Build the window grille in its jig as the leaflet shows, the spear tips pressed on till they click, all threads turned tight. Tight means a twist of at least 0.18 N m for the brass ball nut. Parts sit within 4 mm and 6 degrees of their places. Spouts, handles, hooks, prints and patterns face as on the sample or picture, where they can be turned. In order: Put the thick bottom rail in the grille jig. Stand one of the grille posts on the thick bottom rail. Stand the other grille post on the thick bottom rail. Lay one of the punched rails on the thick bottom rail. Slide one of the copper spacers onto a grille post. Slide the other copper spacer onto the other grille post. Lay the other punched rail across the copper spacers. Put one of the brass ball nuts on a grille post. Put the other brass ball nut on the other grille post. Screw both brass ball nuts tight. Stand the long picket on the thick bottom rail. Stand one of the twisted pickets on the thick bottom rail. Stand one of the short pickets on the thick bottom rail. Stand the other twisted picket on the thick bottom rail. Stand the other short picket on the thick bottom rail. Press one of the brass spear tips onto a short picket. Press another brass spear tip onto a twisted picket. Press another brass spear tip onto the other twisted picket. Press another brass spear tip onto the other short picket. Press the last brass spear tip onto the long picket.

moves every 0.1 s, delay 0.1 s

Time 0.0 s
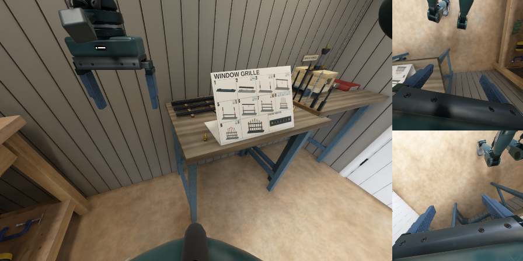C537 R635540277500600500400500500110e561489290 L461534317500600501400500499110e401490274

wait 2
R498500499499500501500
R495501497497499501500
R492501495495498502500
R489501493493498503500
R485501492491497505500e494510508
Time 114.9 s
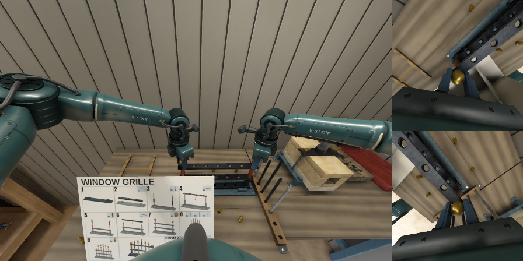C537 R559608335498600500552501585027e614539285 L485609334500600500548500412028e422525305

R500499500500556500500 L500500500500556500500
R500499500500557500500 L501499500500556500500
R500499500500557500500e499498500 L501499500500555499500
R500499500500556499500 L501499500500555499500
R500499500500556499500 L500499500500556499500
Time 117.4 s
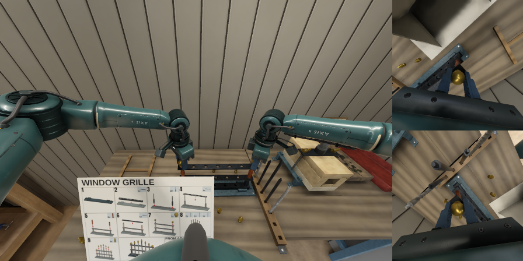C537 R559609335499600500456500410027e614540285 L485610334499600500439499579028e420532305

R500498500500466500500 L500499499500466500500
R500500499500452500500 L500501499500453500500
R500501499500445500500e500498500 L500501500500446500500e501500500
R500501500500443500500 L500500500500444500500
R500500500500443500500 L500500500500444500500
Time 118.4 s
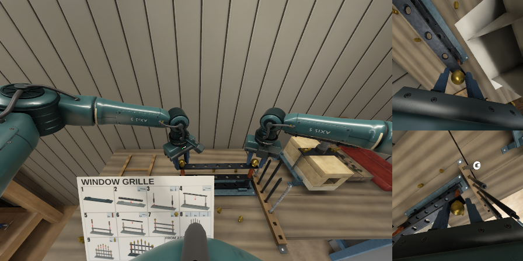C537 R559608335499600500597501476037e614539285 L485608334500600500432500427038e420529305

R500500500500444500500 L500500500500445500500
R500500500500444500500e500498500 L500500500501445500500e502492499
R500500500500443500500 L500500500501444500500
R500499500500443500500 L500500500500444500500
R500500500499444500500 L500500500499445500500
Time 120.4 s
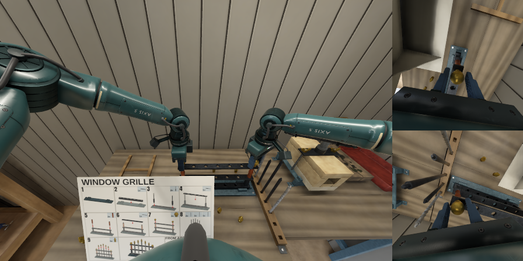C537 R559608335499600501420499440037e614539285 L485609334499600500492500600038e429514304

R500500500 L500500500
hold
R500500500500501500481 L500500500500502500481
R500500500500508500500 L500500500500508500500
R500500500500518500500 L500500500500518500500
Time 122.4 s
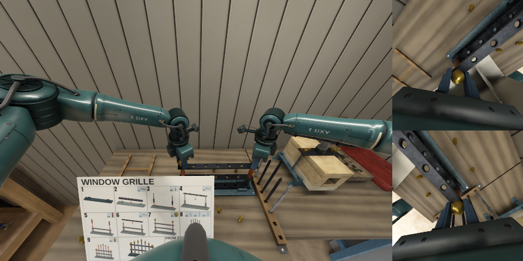C537 R559608335498600500552501586027e614539285 L485609334500600501548501412028e422525305

R500499500500557500500e500498500 L500500500500555500500e498504500
R500499500500557500500 L500499500500555500500
R500499500500556499500 L500499500500556500500
R500499500500556499500 L500499500500556500500
R501499500500557499500 L500499500500556500500
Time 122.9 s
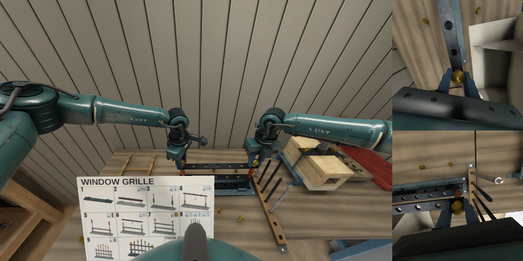C537 R559608335498600500600502501027e614539285 L485608334500600500452500412028e421528305

R501499500500557499500e501498499 L501499500500556500500
R501499499500556499500 L500499500500555500500
R500499499500556499500 L500499500500555500500
R500499500500557499500e499498501 L500499499500556500500e500502500
R501499500500557499500 L500499499500556500500
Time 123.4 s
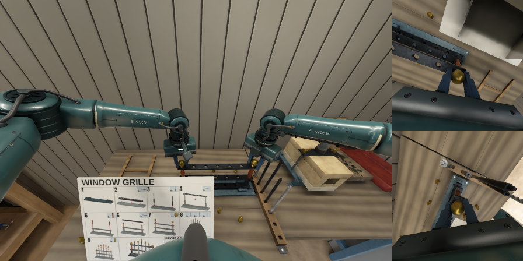C537 R559608335498600501553502415027e614540285 L485609334500600500400500493028e420531305

R500499500500556499500 L500499499500556500500
R500499499500556500500 L500499500499555500500
R500499499500553500500e500499500 L500499500499552500500
R500499500500534500500 L500499500500533500500
R500499500500513500500 L500499499500513500500
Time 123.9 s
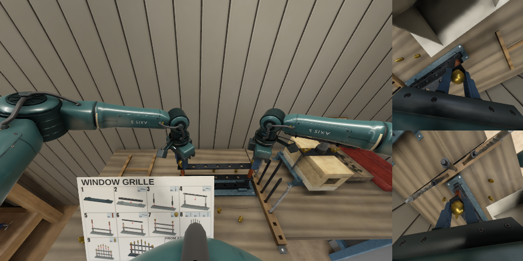C537 R559609335499600501460500408027e614540285 L485609334500600500437500578028e419533305

hold
hold
R500499500500492500510 L500499500500492500510
R500499500500482500500 L500499500500482500500
R500499500500466500500 L500499500500466500500
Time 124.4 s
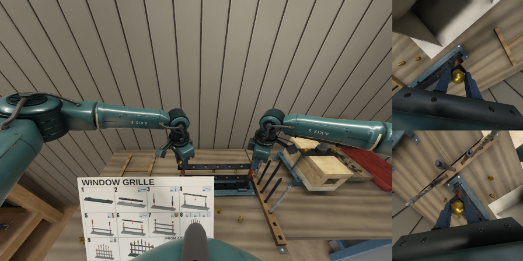C537 R559608335499600501463500407033e614540285 L485609334500600500435500576037e419533306

R500500499499452500500 L500500500500452500500e500495499
R500500500499445500500e500499500 L500501500500446500500
R500500500500444500500 L500500500500445500500
R500500500500444500500 L500500500500444500500
R500501499500443500500 L500500500500444500500
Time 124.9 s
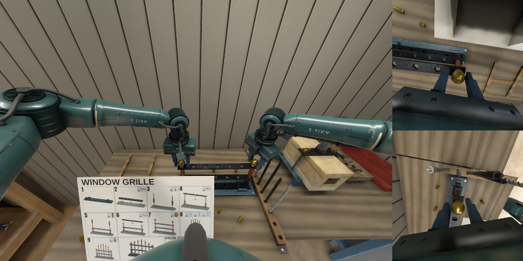C537 R559608335499600500548501412037e614539285 L485609334500600500400500498038e420531305

R500500500500443501500e500497499 L500500500500445500500
R500500500500443501500 L500500500500445500500e501493499
R500499500500444500500 L500500499500444500500
R500499500500444500500 L500499500500444500500
R500501500500444500500 L500500500500445500500
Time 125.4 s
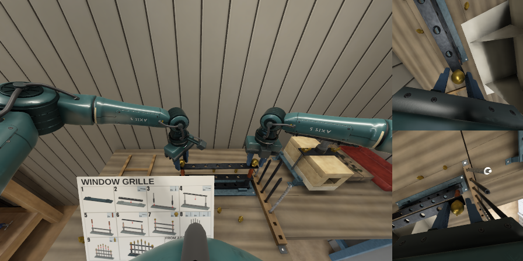C537 R559608335499600500600501496037e614538285 L485608334500600500448500414038e420528305

R500500500500443500500 L500500501500445500500
R500500500500443500500 L500500500500444500500
R500500500500444500500 L500500500500444500500e504493500
R500500500500444500500 L500500500500445500500
R500500500500443500500 L500500500500445501500
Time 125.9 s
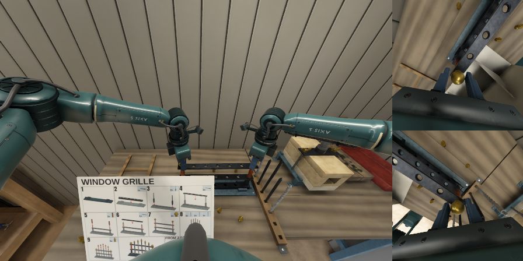C537 R559608335499600500556501583037e614539285 L485608334500600500544500410038e421526305

R500500500500443501500e500499500 L500500500500444501500
R500500500500444501500 L500500500500444500500
R500500500500444500500 L500500500501444500500
R500500500500444500500 L500500500500445500500
R500500500500444500500e499498501 L500500500500445500500e506492499
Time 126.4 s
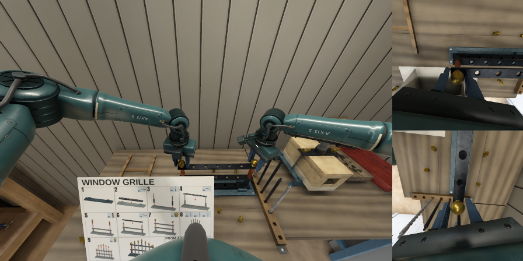C537 R559608335499600500458499591037e614540285 L485609334500600501599500489038e423524305

R501500500500444500500 L500500500500444500500
R500499500500443500500 L500499500500444500500
R500499500500443500500 L500499499500445500500
R500500500500443500500 L500500500500445501500
R500501500500444500500e499499501 L501500500500445500500
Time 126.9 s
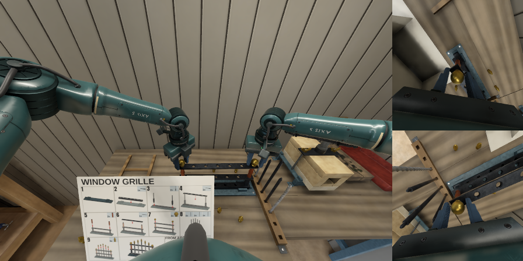C537 R559607335499600500401499512037e614539285 L485608334500600500563500578038e425519304

R500501500500444500500 L500500500500444500500
R500500500500447500500 L500500500500448500500
R500500500500466500500 L500501500500467500500
R500500500500487500500 L500500500500487500500
hold
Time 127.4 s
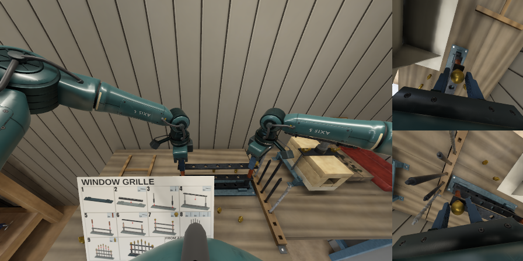C537 R559608335499600500423499437037e614539285 L485609334500600500488500599037e428515304

hold
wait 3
R500501501 L500501500
hold
hold
hold
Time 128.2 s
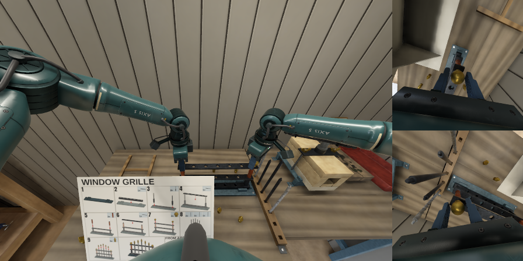C537 R559608335499600500423499436037e614540285 L485609334500600500488500599037e428515304

R500500499500508500481 L501500500500508500481
R500500500500518500500 L501500500500518500500
R500500500500534500500e499497501 L500500501500534500500e498503500
R500500500500548500500 L499500501500547500500
R500500500500555500500 L499500501500554500500
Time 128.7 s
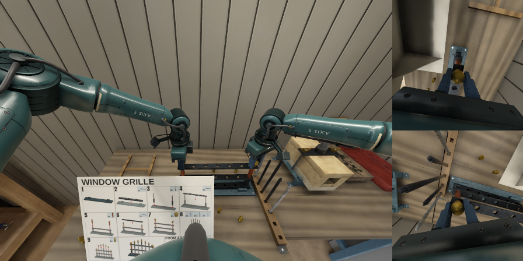C537 R559608335499600500409499459027e614539285 L485609334500600500514500599027e428516304

R500500500500557500500 L500500501500556500500
R501499500500557500500 L500500500500556500500
R501499500500556500500e500498500 L500500500501556500500
R500499500500556500500 L500500500501556499500
R500499500500557499500 L500500501500556499500
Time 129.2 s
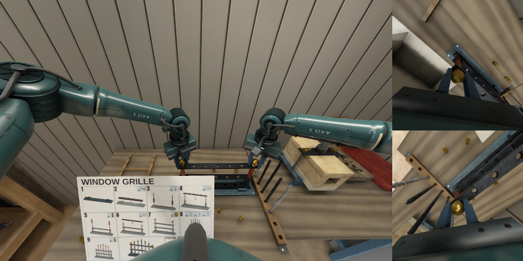C537 R559608335498600500416499555027e614540285 L485609334499600500591501542027e425521305

R500499500500557499500 L500499501500555500500
R500499500500556500500e500498500 L501499500500555500500e497504499
R500499500500556500500 L501499500500556500500
R500499500500557500500 L501499500500556500500
R500499500500557500500 L500499500500556499500
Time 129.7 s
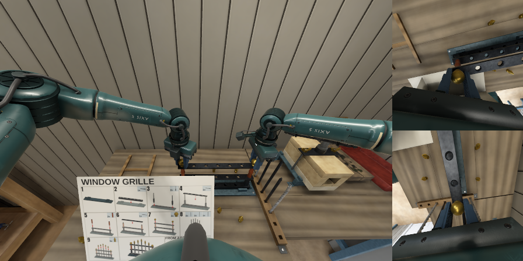C537 R559608335498600500503500600027e614539285 L485608334499600501584501446027e423524305

R500499500500557500500e500499500 L500499500500556499500
R500499500500556500500 L501499500500556500500
R500499500500556500500 L501499500500556500500
R500499500500557499500e500498500 L501499500500556500500e499504500
R500499500500557499500 L500499500500556499500
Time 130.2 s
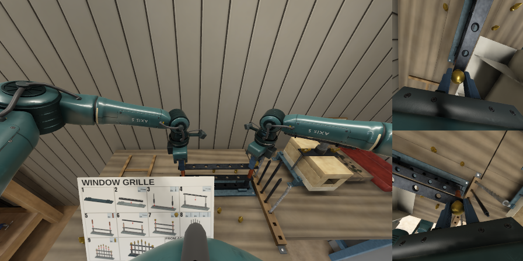C537 R559609335498600500587502550027e614540285 L485609334500600500499500400027e421528305

R500499500500556499500 L500499500500555500500
R500499499500556499500 L501499499500555500500
R501499499500557500500e500498499 L501499499500556500500
R501499500500557499500 L500499499500556499500e499502500
R500499500500557499500 L500499500500556499500
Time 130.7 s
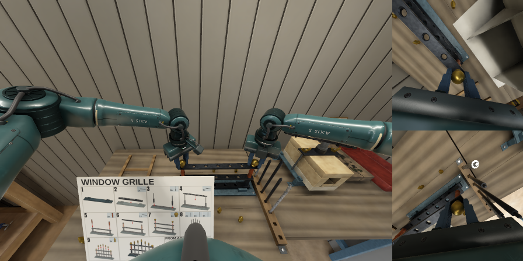C537 R559608335498600500588502452027e614539285 L485609334500600500415500447027e420530305

R500499500500556499500 L500499500500556500500
R500499499500556500500 L500499500500556500500
R501499500500557500500 L500499500500556500500
R500499500500557500500 L500499499500555500500e500500500
R500499500500553500500 L500499499500552500500
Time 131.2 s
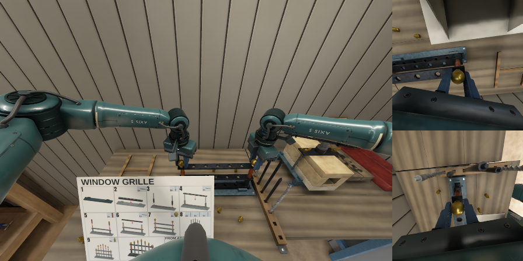C537 R559608335498600500505501400027e614540285 L485609334500600500410500544027e419533305

R500499500500534500500 L500499500500534500500
hold
hold
R500498500500500500500
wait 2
L499498499
R500497500
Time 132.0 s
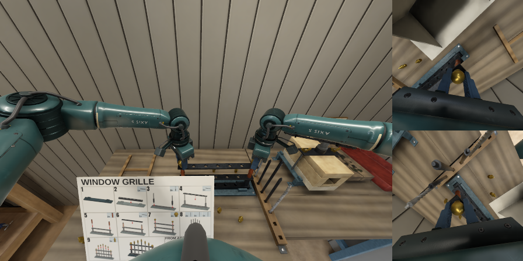C537 R559608335498600500456500410027e614540285 L485609334500600500442500581027e419533305

hold
hold
R500497499500492500510e500495500 L499498500500492500510e500500500
R500497499500482500500 L499498500500482500500
R500498499500467500500 L500498499500466500500
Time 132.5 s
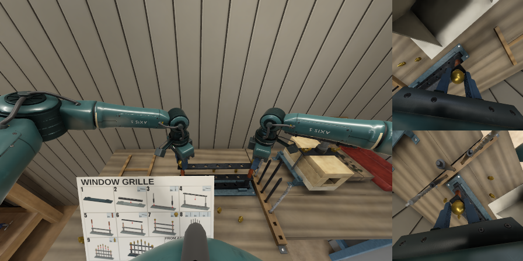C537 R559607335498600500463500407035e614539285 L485608334500600500435500576035e419533305

R500501499500455500500 L500500500500452500500e502494500
R500501500500448500500 L500501500500445500500
R500500500500447500500 L500500500500443500500
R500500500500447500500 L501500499500443500500
R500500500500447500500e500499500 L501500500500443500500
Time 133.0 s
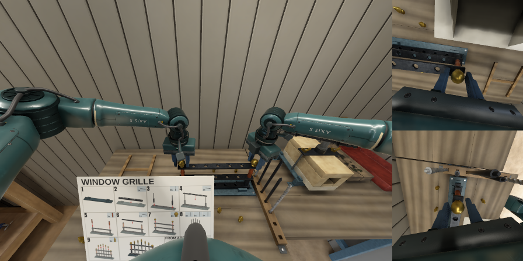C537 R559607335498600500544501410037e614539285 L485608334500600500400500498037e419531305

R500500500500447500500 L500500500500444500500
R500500500500447500500 L500500500500443500500
R500500500500446500500 L500500500500443500500
R500500500500446500500e500498500 L500500500500443500500e503495500
R500500500500447500500 L500500500500444500500
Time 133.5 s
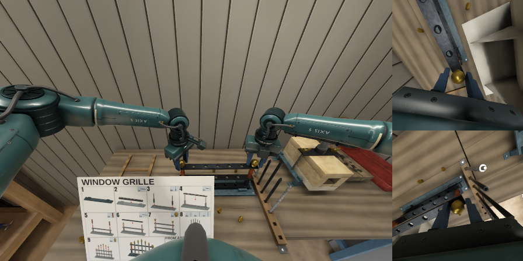C537 R559608335499600500599501485037e614540285 L485609334500600501450501413037e420530305

R500500500500447501500 L500500500500444500500
R500500500500447501500 L500500500500443500500e504493500
R500500500500447500500 L500500500500443500500
R500500500500447500500 L500499500500443500500
R500500500500447500500e499498501 L500500500500443500500
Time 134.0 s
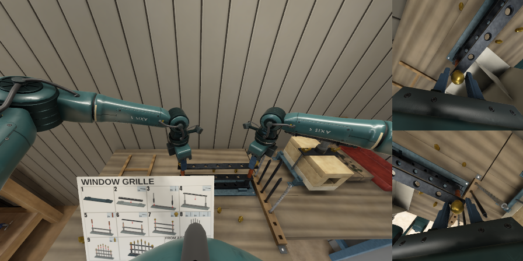C537 R559607335499600500569501573037e614539285 L485608334500600501548501412037e421526305

R500500500500447500500 L500500500500443500500
R500500500500447500500 L500500500500444500500
R500500500500447500500 L500500500500444501500
R500500500500450500500 L500500500500447501500e506492499
R500500500500468500500e500499500 L500500500500466500500
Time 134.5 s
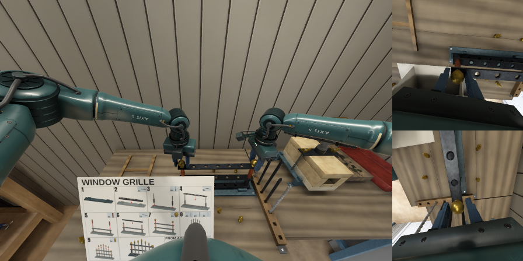C537 R559608335499600500480500598037e614540285 L485609334499600500600501495037e423524305

L500500500500487500500
R500499500500498500500 L500499500500498500500
hold
hold
hold
hold
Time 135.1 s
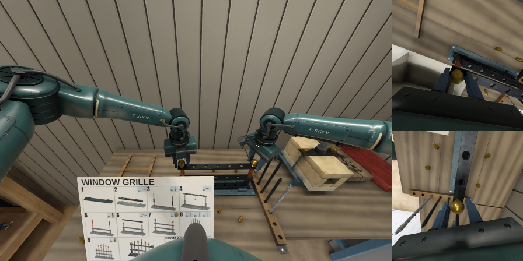C537 R559608335499600500462499592037e614539285 L485609334499600500599500516037e424522305

R500501500 L500501500
R500502500
hold
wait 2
R500500500500508500481 L500500500500508500481
R500500500500516500500 L500500500500516500500
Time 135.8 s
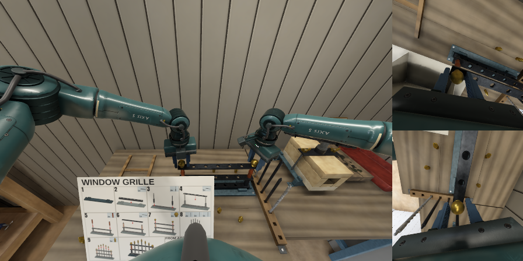C537 R559608335499600500462499592037e614540285 L485609334499600500599500516037e424522305

R500501500500520500500 L500501500500519500500
R500502500500522500500 L500502500500522500500
R500502500500534500500e500498500 L500502500500534500500e499503500
R500502500500548500500 L500502501500547500500
R500502500500556500500 L500502501500554500500
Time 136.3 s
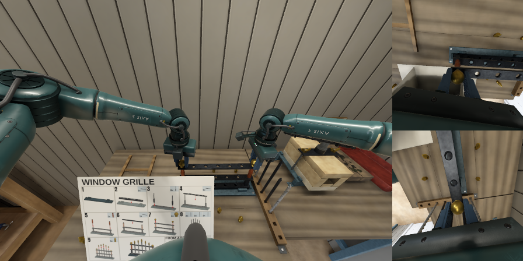C537 R559608335499600500501500600027e614539285 L485609334499600501597501476027e423523305

R500502500500557500500 L500502501500555500500
R500502500500557500500 L500502500500556500500
R501502500500557500500e500498500 L500502500500556500500e497505500
R501502500500557500500 L500502500500556500500
R500502501500557499500 L500502501500555500500
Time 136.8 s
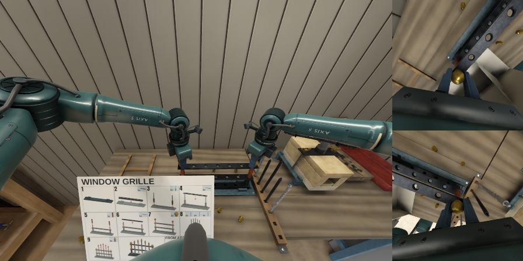C537 R559608335498600500586502552027e614539285 L485609334500600501533501406027e422526305

R501502501500557499500 L500502501500555500500
R501502500500557500500 L500502501500555500500
R501502500500558499500e500498499 L500502500500556500500
R501502500500558499500 L500502500500556500500
R501502500500558500500 L500502500500556500500e499502500
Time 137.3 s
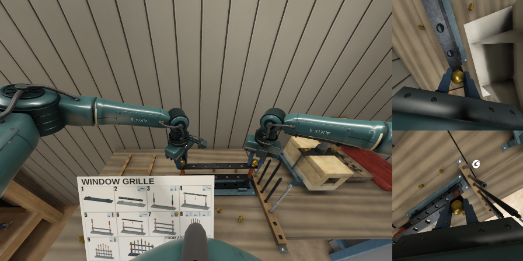C537 R559608335498600501589502454027e614539285 L485609334500600501439500421027e420530306

R501502500500558500500 L500502500500556500500
R501501500499559500500 L500502500499556500500
R501501500499559500500 L500502500499557500500
R500501500500559500500e499500500 L501501500500558500500
R500501500500555500500 L501501500500558500500
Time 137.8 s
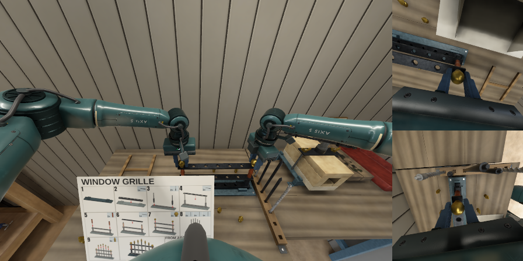C537 R559608335498600500507501400028e614540285 L485609334500600500400500507028e419532306

R500501501500536500500 L500501500500557500500e500501500
L501501500500553500500
L501501500500535500500
L501501500499515500500
hold
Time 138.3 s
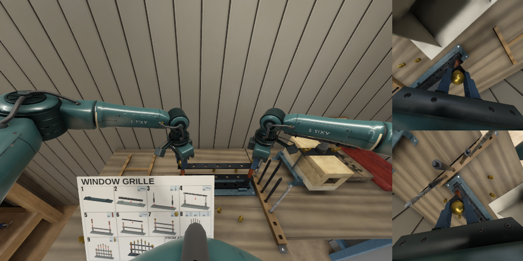C537 R559608335499600501457500410027e614540285 L485609334500600500442499581028e419533306

hold
R501501500500502500514 L501501499500502500514
hold
hold
hold
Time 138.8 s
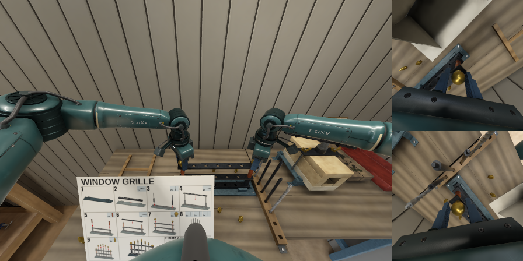C537 R559608335499600500456500410041e614540285 L485609334499600500445500583039e420533306

hold
hold
hold
R500493500 L500493501
R500485500 L500486501
R500474500500499500500 L500474500500499499500
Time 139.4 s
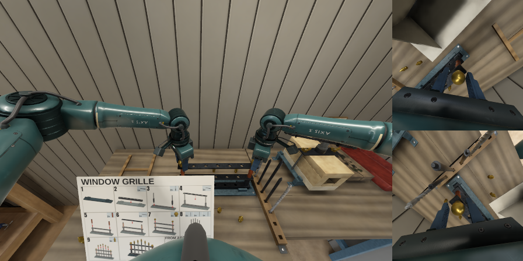C537 R559607335499600500455500410041e614540285 L485608334499600500445500584041e419532305

R501465499500498500489e501485498 L498466499500498500497
R506457497500494500500e505482493 L491458500500493500500
R514455494500490500500e509482487 L482457500500488500500
R525463489500488500500 L470464502500484500500
R532474485500488500500 L460473502500482500500
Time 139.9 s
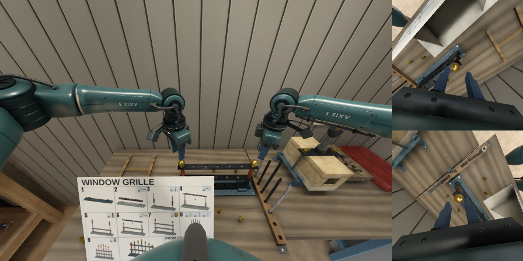C537 R562589334499600501463500407030e617533281 L482590334500600500437500578038e415524302

R531493485499489500500 L454482502499482500500e467491480
R525507488499491500500 L452489502499482500500e467494478
R515515493500495499500 L451494503500482500500
R507515497500497499500 L450497503500482501500
R502510499 L449500503500482501500
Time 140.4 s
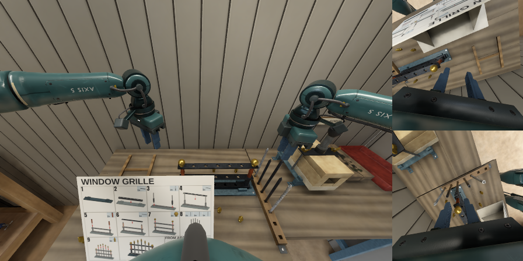C537 R575585327499600501480501402030e624533270 L458581336501600500415500553038e397520292

L449502503500483500500
L453502502500485500500
L458502502500488500500e482503481
L470502502500492501500
L481501501
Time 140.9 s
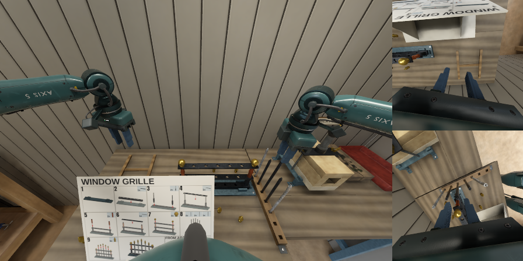C537 R576588327499600501481500402030e625534270 L433581337500600500404500527038e384523280

L491501500
hold
L500500500500500500500
hold
R500501500
R502506500500500502500
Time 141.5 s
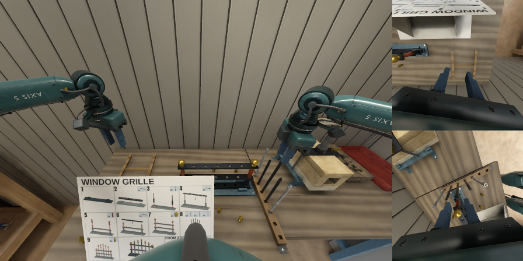C537 R576588327499600501481500402030e625534270 L428582337500600500403500524038e382523278

R504514499500500504500
R505524499
R503530499
R501526500500500501500
R500518500
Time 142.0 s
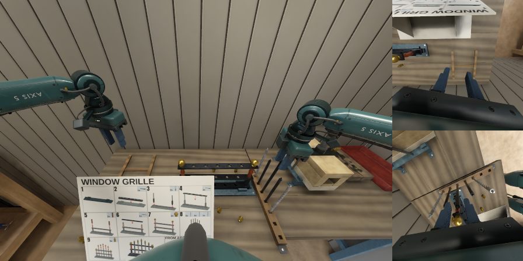C537 R577599327495600501481500402030e626537268 L428582337500600500403500524038e382523278

R500509500
hold
hold
R499500500501500500470
hold
R500500500500500500500
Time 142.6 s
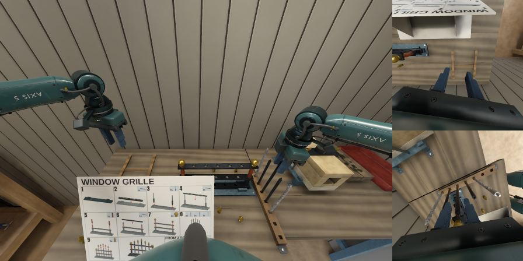C537 R577602327495600501481500402027e626539268 L428582337500600500403500524038e382523278

hold
hold
hold
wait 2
R500493500 L500500500500492500500
R500484500 L500500500500481500500
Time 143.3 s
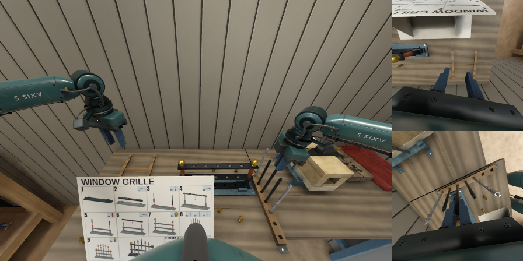C537 R577602327495600501481500402009e626539268 L428582337500600500403500524038e382523278

R500471500 L500500500500465500500
R500460500500499500500 L500500500500452500500
R499450499500498499500e499483500 L500500500500445500500e501494499
R496446497500496499500 L500500500500443500500
R490446495500495499500 L500500500500443500500
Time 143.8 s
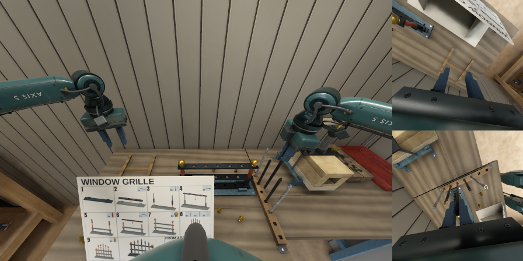C537 R577586326495600501482500402009e626534267 L428582337500600500409500459038e382523277

R484448493500495499500 L499500500500443500500
R475451493500495499500 L499500500500443500500e501495499
R467456493500495500500 L500500500500443500500
R460463494500495500500 L500500500500443500500
R455469496500495499500e475471522 L500500500500443500500
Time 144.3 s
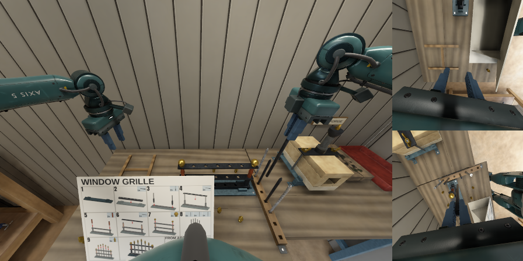C537 R567559323497600500491500400009e621524273 L428582337500600500488500401038e383520277

R450475498500495499500e470465521 L499500500500442500500
R448480499501495499500e467463518 L500500500500443500500
R446487500501495500500e464471520 L500500500500443500500
R446493502500495500500e461480522 L500500500500443500500
R450500503500496500500 L500500500500443500500e503493500
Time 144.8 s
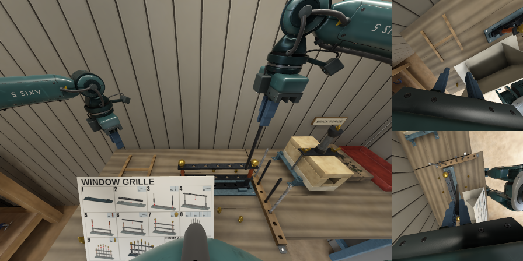C537 R541547322498600501501501400009e605508284 L428582337500600501579500439038e383519277

R456507503500496500500 L500500500500443500500
R471511502500497500500 L500499500500443501500
R486513502 L500500500499443501500
R496508501 L501500500500443500500e503493500
L501500500500446500500
